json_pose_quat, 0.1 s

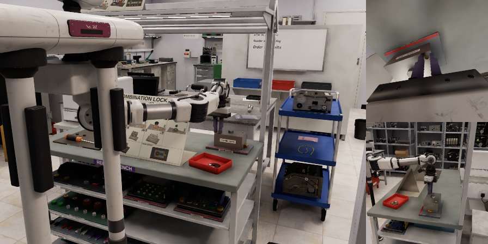R 846 -247 93, 0 -1 -100, 17 99 -1, 16. Base. Camera -567 -669 514, 89 38 -25, 40 -92 1
{"arm": {"position": [0.846, -0.247, 0.093], "rotation": [0.002, -0.084, -0.996, 0.003], "gripper": 0.016}, "base": [0.000, 0.000, 0.000]}

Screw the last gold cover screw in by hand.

{"arm": {"position": [0.846, -0.247, 0.094], "rotation": [0.001, -0.066, -0.998, 0.004], "gripper": 0.001}}
